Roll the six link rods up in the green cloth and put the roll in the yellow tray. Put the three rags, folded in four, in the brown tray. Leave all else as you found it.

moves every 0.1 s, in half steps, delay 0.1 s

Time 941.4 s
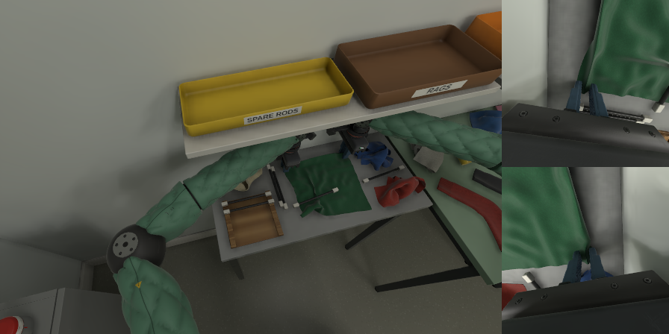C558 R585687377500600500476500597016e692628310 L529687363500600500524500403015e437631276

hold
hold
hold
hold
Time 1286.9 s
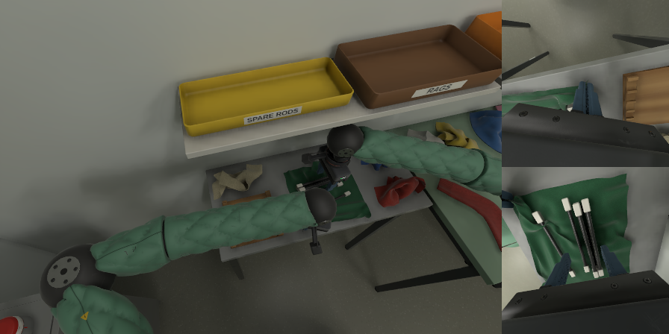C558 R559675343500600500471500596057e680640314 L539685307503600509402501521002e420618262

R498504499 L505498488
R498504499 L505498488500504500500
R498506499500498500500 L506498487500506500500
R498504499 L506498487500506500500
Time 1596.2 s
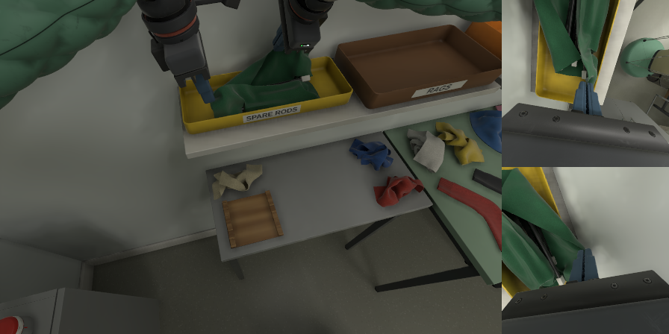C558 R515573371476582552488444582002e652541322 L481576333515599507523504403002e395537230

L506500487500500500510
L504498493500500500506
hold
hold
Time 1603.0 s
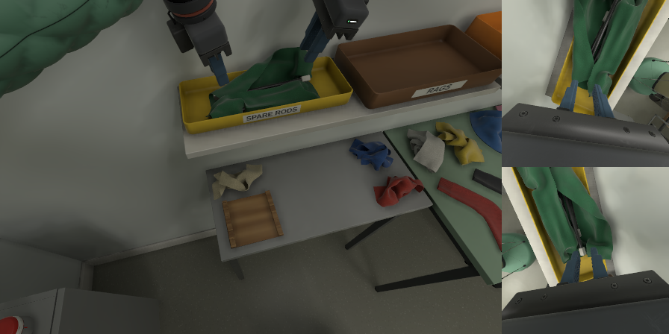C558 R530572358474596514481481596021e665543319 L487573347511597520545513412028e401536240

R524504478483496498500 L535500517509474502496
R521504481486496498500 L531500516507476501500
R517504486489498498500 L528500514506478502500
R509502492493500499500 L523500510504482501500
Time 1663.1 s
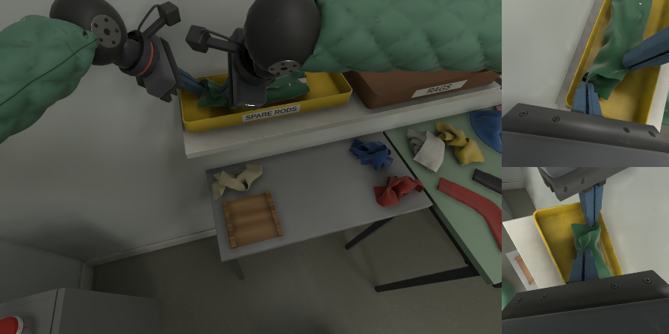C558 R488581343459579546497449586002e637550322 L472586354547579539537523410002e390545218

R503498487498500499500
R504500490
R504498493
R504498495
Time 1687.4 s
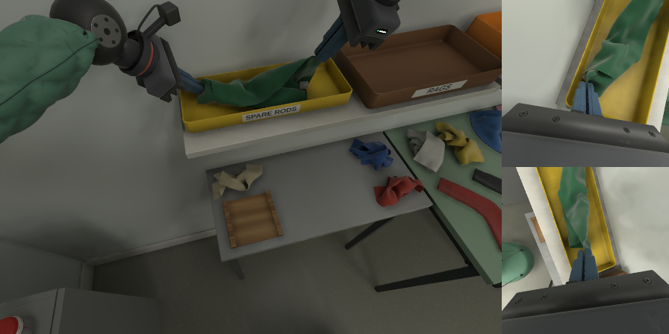C558 R532566349465590526486468594002e674542316 L472586354547579539537523410002e390545218

R510518477507502498500
R509518481
R507518485501500498500
R508520488497500497500
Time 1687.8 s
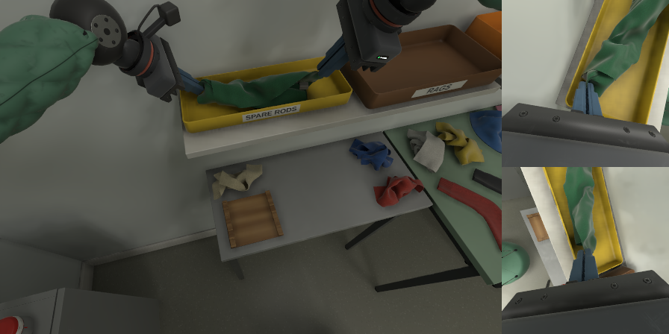C558 R534571344466589530487464592002e676544316 L472586354547579539537523410002e390545218

R506518490495498496500
R505516491494498498500
R507516492494498498500
R507516495493498496500
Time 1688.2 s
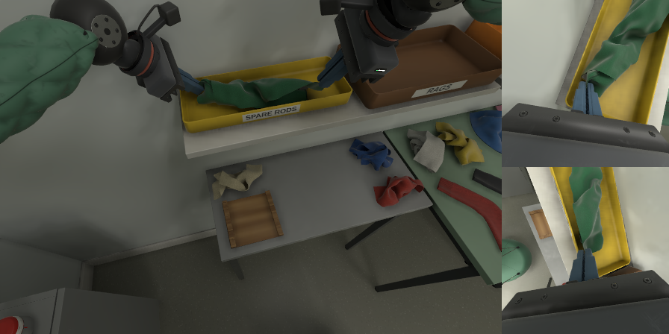C558 R534576342468591527485467593002e676546315 L472586354547579539537523410002e390545218

R504514498490496496500
R502514501485496495500
R502514507484496494500
R502514513484496494500
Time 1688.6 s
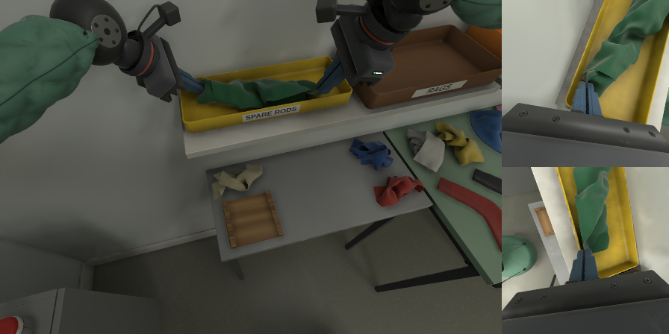C558 R535579342470594519482475595002e674547316 L472586354546579539537523410002e390545218

R502510510485496495500
R502506507488496495500
R502502504493498496500
R503498500
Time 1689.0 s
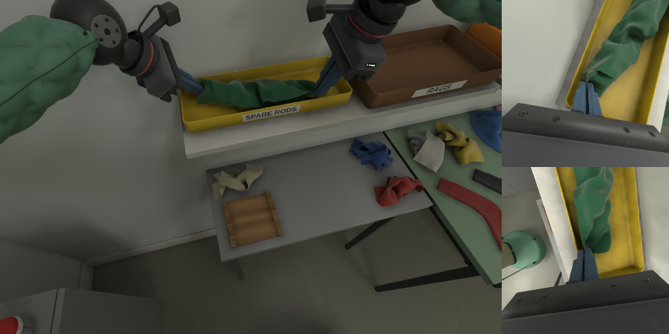C558 R534582345474596508479486597002e672548317 L472586354547579539537523410002e390545218

hold
hold
R508498499498500499500
R513500500495500496500
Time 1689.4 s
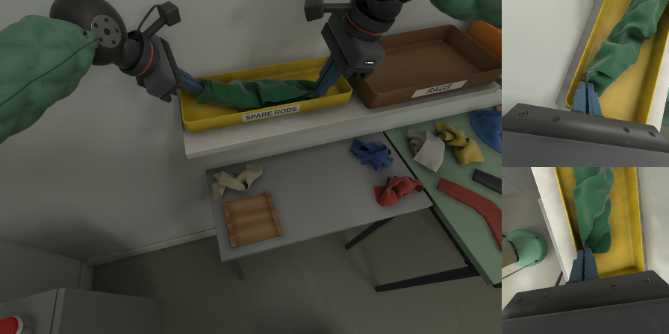C558 R535582345474596508479486597002e672548316 L472586354546579539537523410002e390545218

R516500503494500495500
R517500502492500493500e488492505
R517500502494500492500
R513500500494500492500
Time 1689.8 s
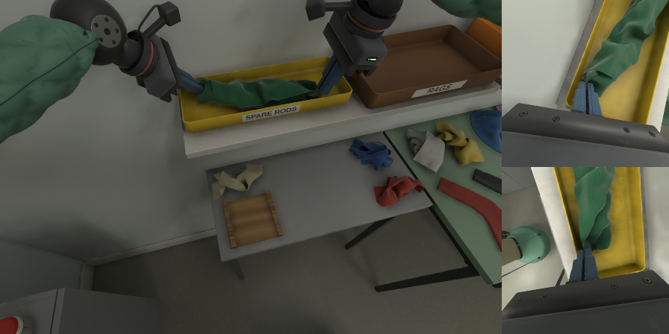C558 R537583346478598503478492597002e672546317 L472586354547579539537523410002e390545218

R507502501495500493500
R506506500497500495500
R506512500497500495500
R504514498497500495500
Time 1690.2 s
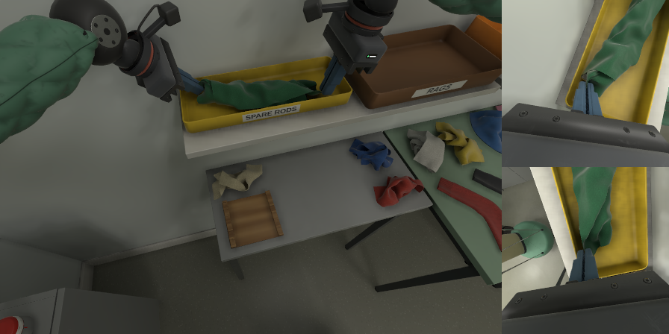C558 R538584346482598500478496597002e671546317 L472586354547579539537523410002e390545218

R503514500
R503512500497498497500
R503512500497498497500
R504508498
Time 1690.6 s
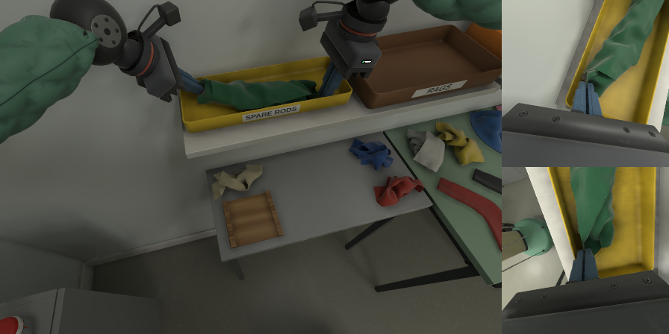C558 R539587347485599498477499597002e669547317 L472586354547579539537523410002e390545218

R504504498500500497500
hold
hold
hold
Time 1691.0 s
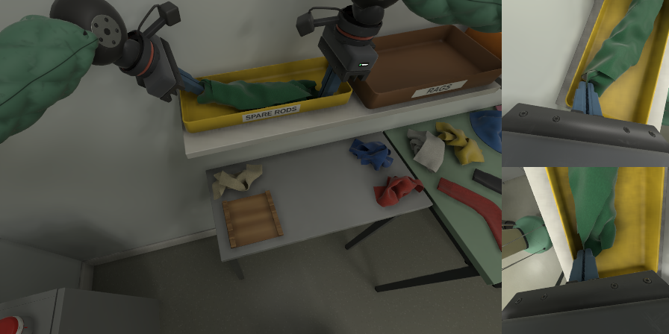C558 R539589347487599497477500597002e668547318 L472586354547579539537523410002e390545218

R503496500502500501505 L504496498500500500510
L503496497500500500505
R503496500500500500505 L504498495502500501506
hold
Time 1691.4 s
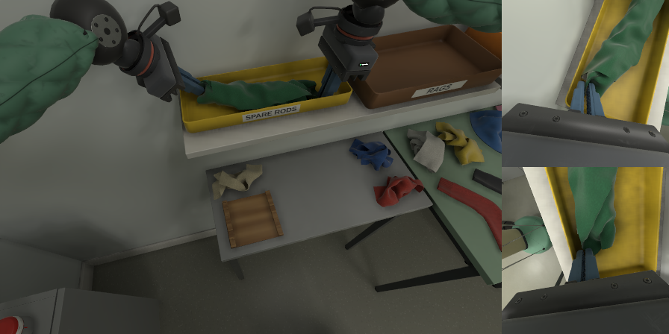C558 R539589347487599498477499597007e669547318 L472586354547579539537523410004e390545218

R500496500 L504498495500500500506
R502498501 L504496495
R502498501500500500504
L504496495
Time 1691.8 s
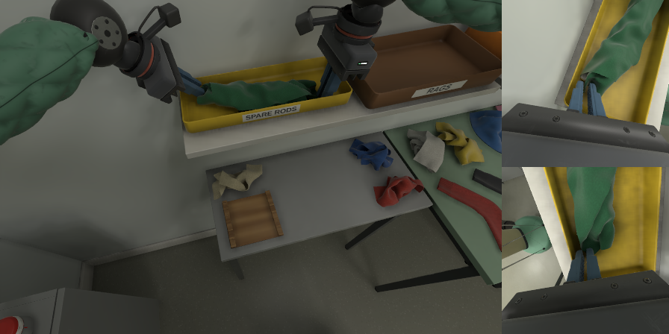C558 R539589348487599497477500597011e668547318 L472586353547579539537523410010e390545218

R503494500
R506490500 L502492494
R506486500 L500486494500500500503
R507480498 L497480495500500500503
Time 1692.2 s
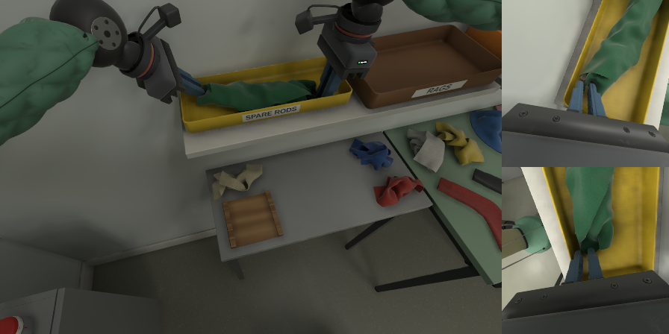C558 R539588348487599497477500597011e668547318 L472586353547579539537523410010e389545217

R508474499 L495476493500500500503
R508470499 L495474493
R508472499 L495472493
R507472498 L497472495
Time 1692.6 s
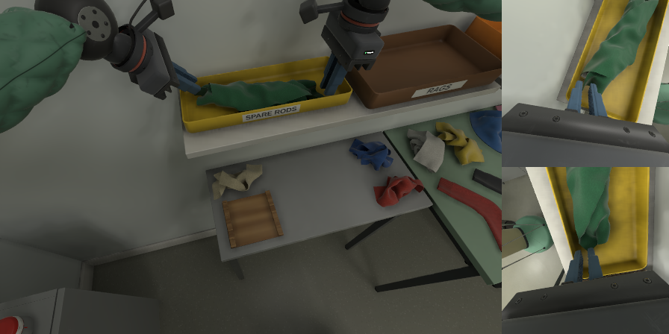C558 R540583348487599497477500597011e669544318 L470582352547579539537523410013e389543216

R507472498500500503503 L497472492497500503500
R504472498502500504500 L499472489495502506500
R503472500503502505504 L502468483494504510503
R500470500505502510500 L501466477490504515500e509472526
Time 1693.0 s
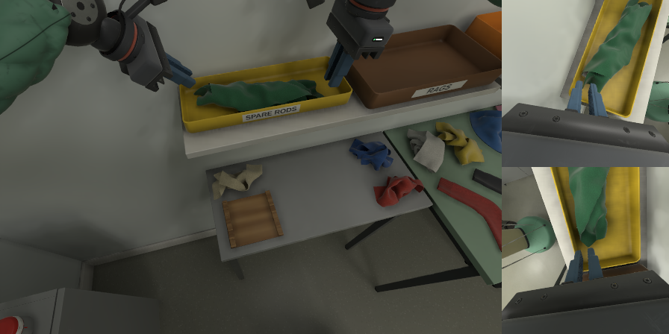C558 R541578348486599498477499597015e670543318 L469577350545581537536522409013e389540216

R500472503506502511503 L501468474484504518500
R500472503508502512500 L501468474483506520500
R500476503506502511500 L501472477484506518504
R502480501505500510500e500498500 L500476482487504515500
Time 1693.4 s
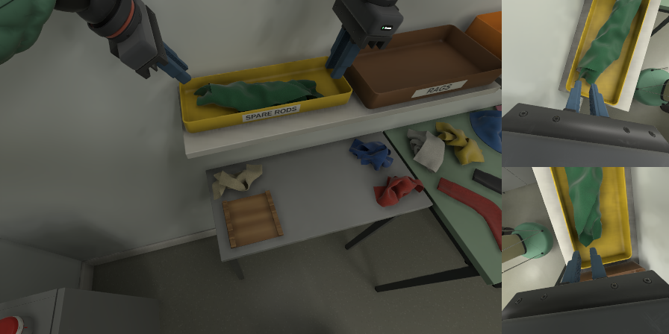C558 R540573349478597503479492597018e673543317 L469571345535590527530517406020e390534220

R500486500505500507500 L499482486491502511500
hold
hold
R503496497
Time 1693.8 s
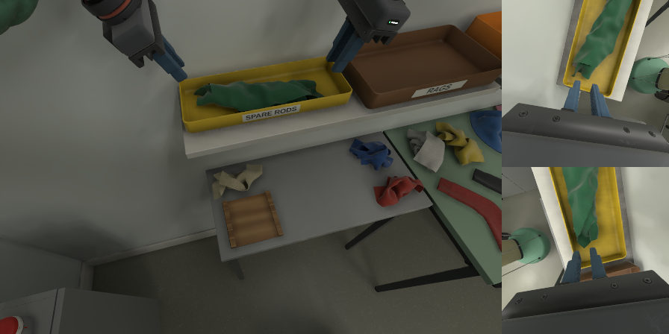C558 R540571350475597505480489597018e674542317 L469568343530593522528513405020e390532221

hold
hold
L505496497
L507496498
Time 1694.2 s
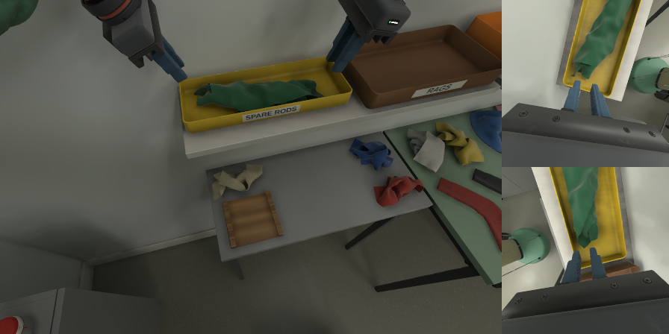C558 R540571350475597505480489597018e675542316 L469568343530593522528513405020e390532221

hold
L504498498
hold
hold
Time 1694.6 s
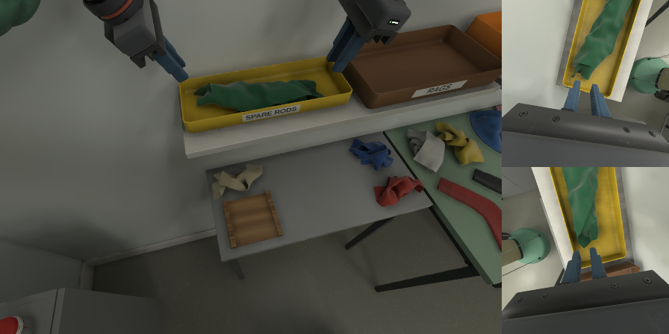C558 R540571350475597505480489597018e675542316 L469568343530593522528513405020e390532221

R515494489501498498504 L500492482500502506503
R525490480504498495507 L499488465501502508505
R535486472505498494500 L498486451501500511500
R537484466505496494500 L497484442500500513507
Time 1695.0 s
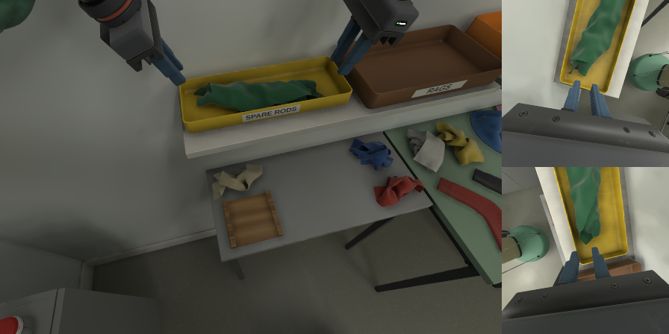C558 R543570347476597507478488597025e676541316 L468568339527594522527515405025e389531219

R540486466505496494500 L498484438498500514500
R543488466505496491505 L497486436498500514503e490488478
R546490468505494491500 L497490442500502513500e493488481
R547492470504494493500 L497492445498502511500
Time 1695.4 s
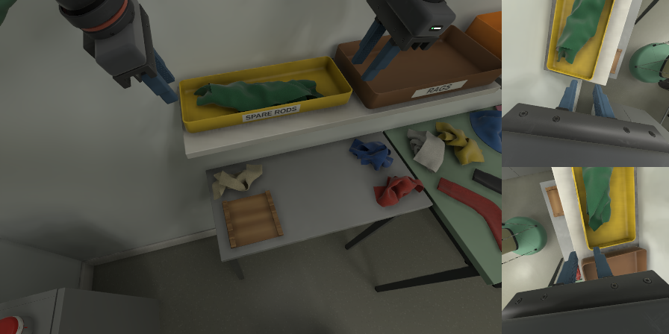C558 R551568340481598510475485596030e683538314 L467565326517596522525517405030e386529212

R553496472504494493500 L500496445498500511500
R557500470502492491500 L500496445498500511503
R566502470504488490500 L500498448496500510500
R573506471504488490500 L502498446496500510500
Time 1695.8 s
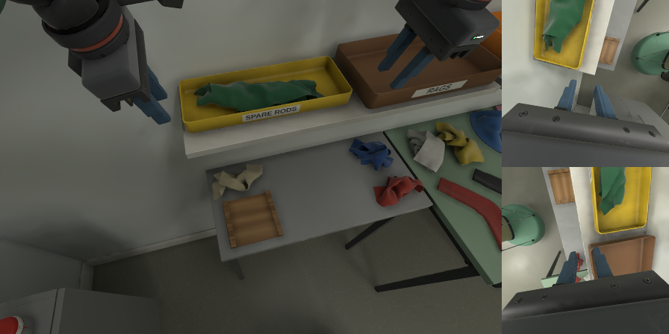C558 R563568334487598512467484593030e693536309 L466565314509598520523518404033e384527204

R579510473502486491500 L502500446496500510500
R580512474502486491503e559498466 L502500446498500509503
R582512476501484490500 L502500449498500509500e496498486
R579510476501484490500 L501500450498500509500e496492486
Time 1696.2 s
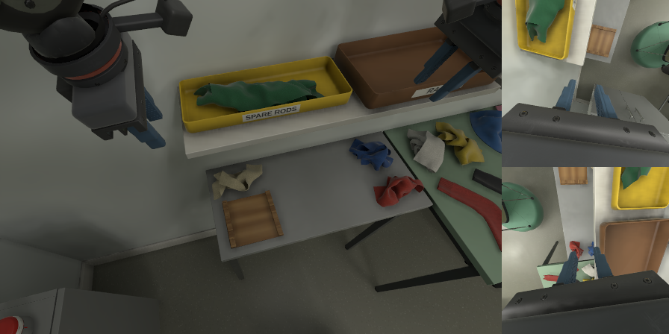C558 R577570329491599513459484590031e703536303 L466565305503598519522518404036e382527200

R574510479502486491500 L503500457498500509500
R567510481502488491500 L503500463498500506504
R553508485501490493500 L502500467498500506500
R539504489501494496500 L501498474
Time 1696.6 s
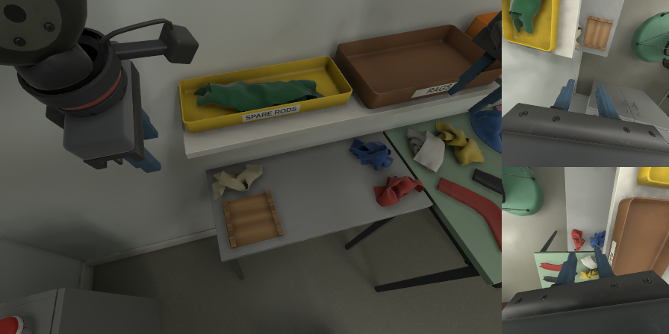C558 R592572325496599514449486585033e715535295 L466566296498598518521518404040e381525196

R524502494 L502498486
hold
R501498498500498500500
hold
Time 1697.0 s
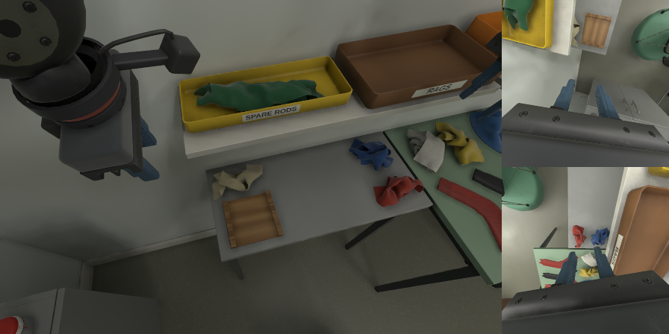C558 R595573325497599514447487584033e719535291 L466566294497598517521518404040e381525194

R503496497500500500500
hold
hold
R501498496 L501496496
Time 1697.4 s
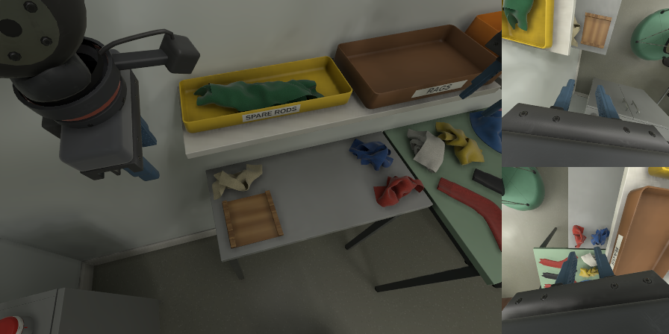C558 R595573325497599514447487584033e720535291 L466566294497598517521518404040e381525194

hold
R500498497 L500496497
hold
hold
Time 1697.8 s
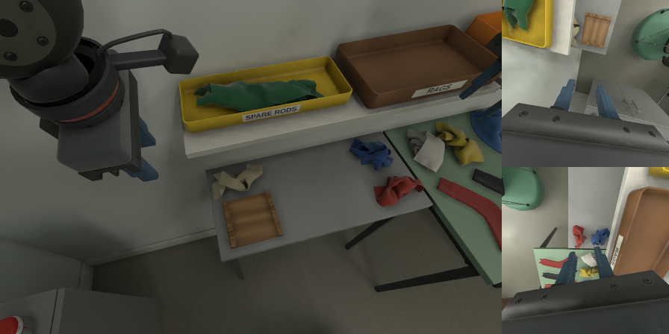C558 R595573324497599514447487584033e719535292 L466566294497598517521518404040e381525194

hold
L503498497
R503504497e493508505 L503504497e504508511
R503512497e493516505 L503512497e502516510
R501520498e492526506 L501520498e504528514
R501526498e492534506 L501526498e504534514
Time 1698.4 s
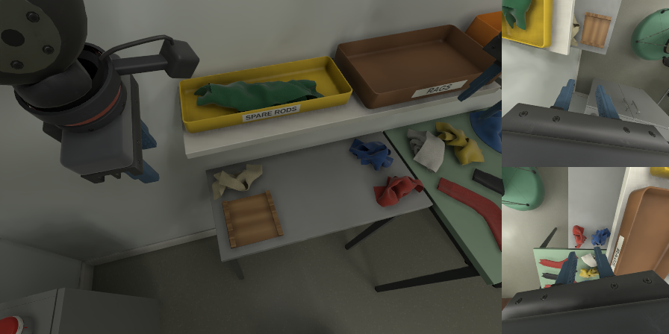C558 R595575324497599514447487584033e719538292 L466568294497598517521518404040e381528194

R501536498e493542505 L501534498e504542511
R503544497e493548505 L503542497e502544513
R503546497e495548503 L503546497e504546511
R503546497e495546503 L503544497e504544511
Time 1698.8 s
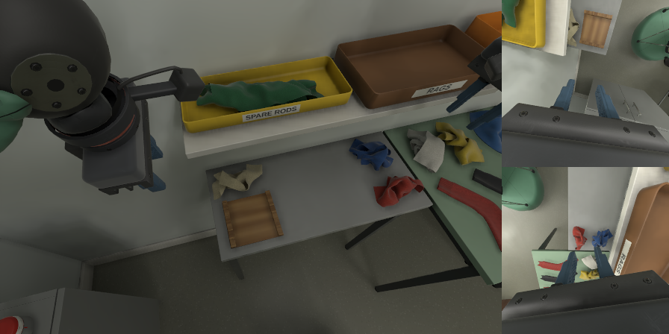C558 R595584324497599514447487584033e719546291 L466577294497598517521518404040e381537194

R501536498e493540505 L503536497e504538511
R503530497e493536505 L503530497e505532512
R503530497e493538505 L501530498e505536512
R503532497e493540505 L501532498e505538512
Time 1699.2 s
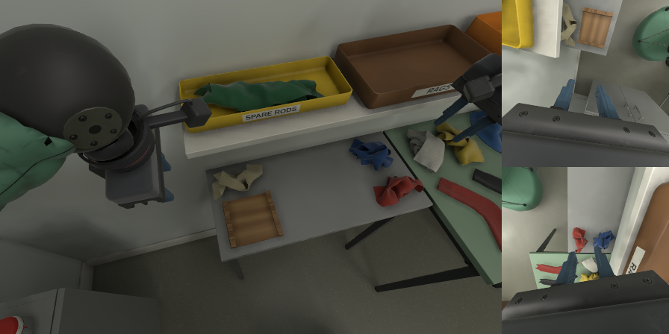C558 R595592324497599514447487584033e720553291 L466585294497598517521518404040e381544193

R501538498e492544506 L501538498e505542512
R501544498e493548505 L501542498e505548512
R501540498e493546505 L501536498e505548512
R501540498e493546505 L503538497e505546512
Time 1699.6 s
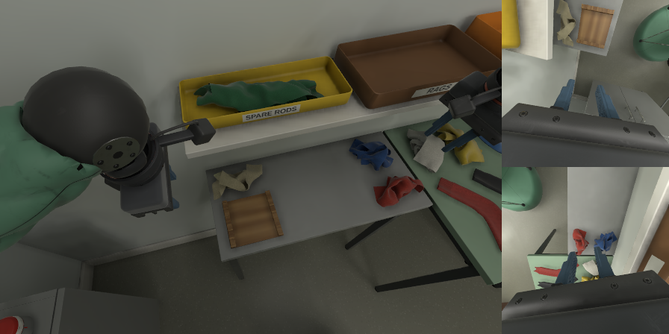C558 R595600324497599514447487584033e719562291 L466593294497598517521518404040e381553194

R503536497e493544505 L503538497e502542513
R503534497e493542505 L503534497e502538513
R503534497e493540505 L503532497e502538513
R501534498e492540506 L503532497e505538512
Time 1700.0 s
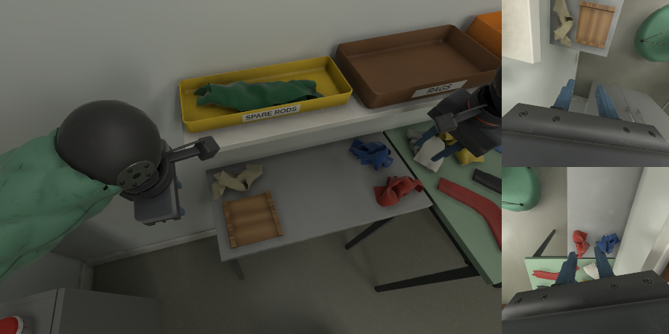C558 R595607324497599514447487584033e719568291 L466600294497598517521518404040e381558194

R501540498e493546505 L501540498e504546511
R501536498e493544505 L501536498e502542513
R501532498e493538505 L501532498e502536510
R503534497e495538506 L501532498e504536511
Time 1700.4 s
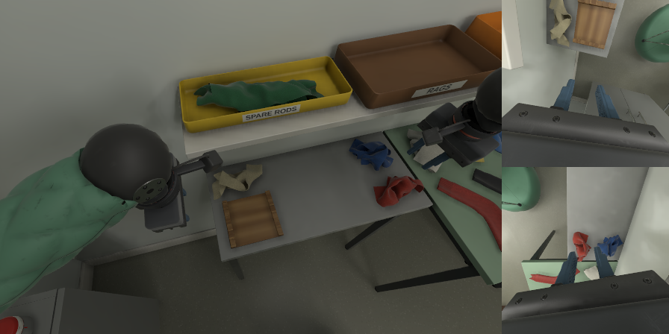C558 R595616324497599514447487584033e719578291 L466609294497598517521518404040e381568194

R503542497e493546505 L503540497e504544511
R501544498e493550505 L501542498e502550513
R501534498e493542505 L501534498e502544513
R501528498e495536506 L501530498e502538510
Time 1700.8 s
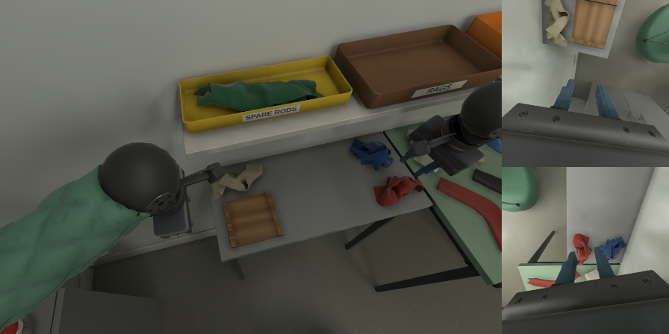C558 R595624324497599514447487584033e719585292 L466617294497598517521518404040e381575194

R503534497e496542505 L503534497e504540511
R503546497e493550505 L503544497e504548511
R501546498e493552505 L501544498e502550513
R503540500e493546505 L501540498e504544511
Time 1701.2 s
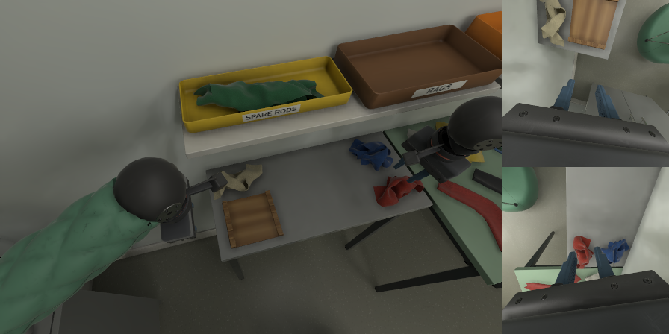C558 R595632324497599514447487584033e719593291 L466625294497598517521518404040e381583194

R501540498e493546505 L501540498e504546511
R503542497e493548505 L503542497e504550511
R501544498e493552505 L501544498e502550510
R501544498e493550505 L501542498e504548511
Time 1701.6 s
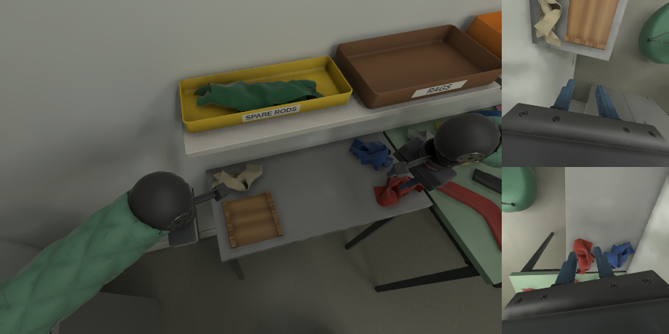C558 R595641324497599514447487584033e719602292 L466634294497598517521518404040e381593194

R501546498e493552505 L501544498e502548510
R501542498e493548505 L501542498e504548511
R501540498e493550505 L501540498e502550510
R501534498e493546505 L501534498e504544511
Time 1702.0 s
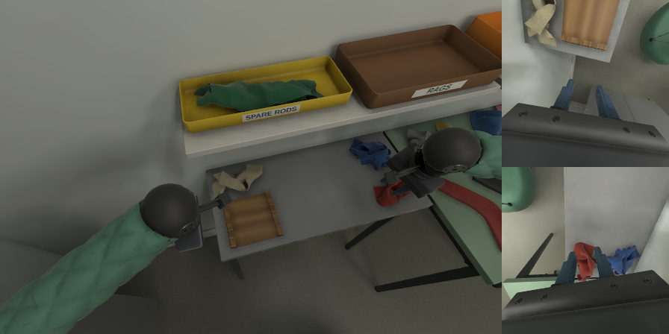C558 R595652324497599514447487584033e719614292 L466645294497598517521518404040e381605194

R501528498e493540505 L501528498e504538511
R501518498e493528505 L501518498e502528510
R501510498e493518505 L503508497e504518511
L503502497e504508511
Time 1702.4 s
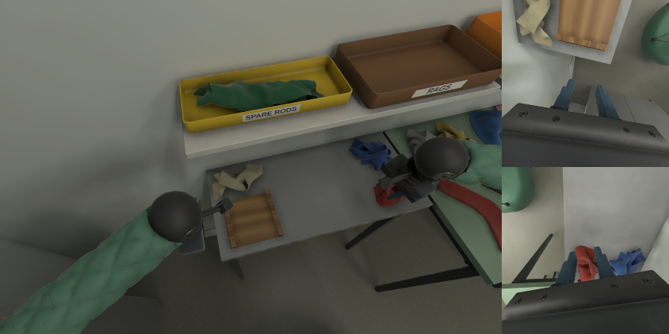C558 R595657324497599514447487584033e719619292 L466650294497598517521518404040e381610194

L501500498
hold
hold
hold
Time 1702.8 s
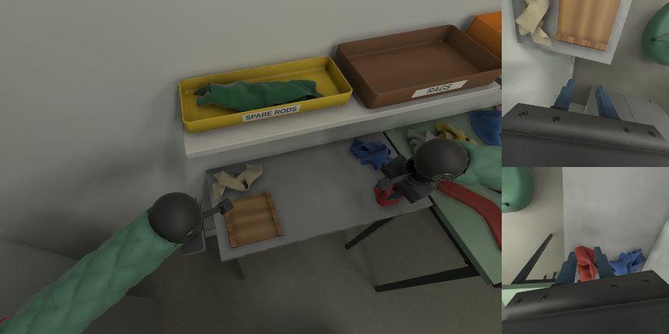C558 R595658324497599514447487584033e719620292 L466651294497598517521518404040e381610194

R504502501498492499500
R505504504500482497500
R506506508500476497500
R506508511498474496500
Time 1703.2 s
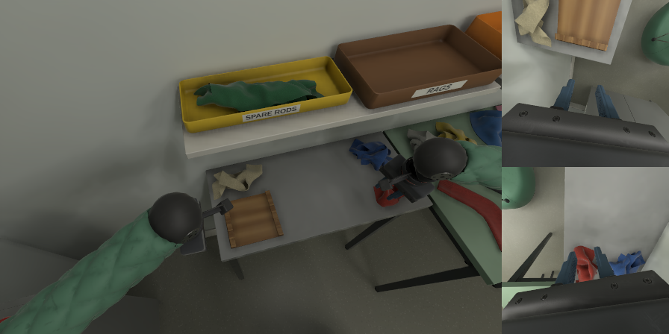C558 R596659325497599513442488580033e719620292 L466651294497598517521518404040e381610194

R506510511498472496500
R506510511498468496500
R508510512497466497500
R509510513498464496500
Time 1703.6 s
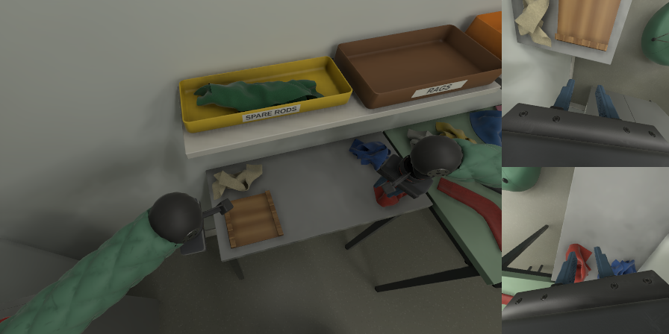C558 R597661327498599512426490567033e720621291 L466651294497598517521518404040e381610194

R509512513498464496500
R509512513497462495500
R509514513497462495500
R508514512498462496500e493498505
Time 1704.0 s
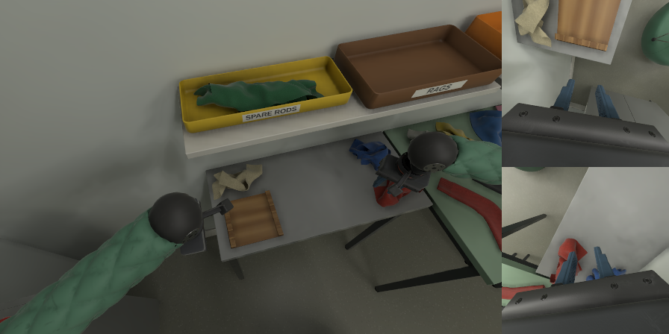C558 R598664331498600508409495542033e720622291 L466651294497598517521518404040e381610194

R508512512498462496500e497502503
R508510512497464497500e493502505
R509512511497466497500e495510503
R509514511498466499500e496510502
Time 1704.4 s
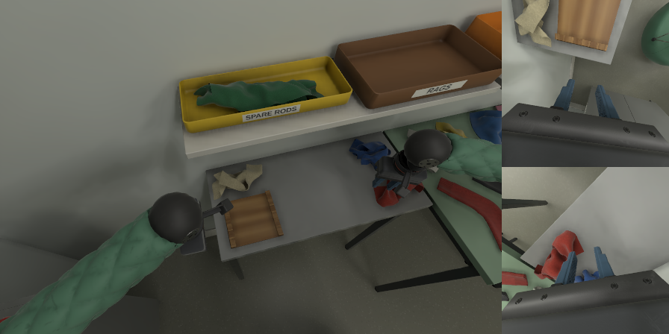C558 R600667334499600506401498517033e720622291 L466651294497598517521518404040e381610194

R508514509498466499500e499506502
R508512507498468499500e499508502
R509510508500466497500e495510503
R508514509500464497500e493508505
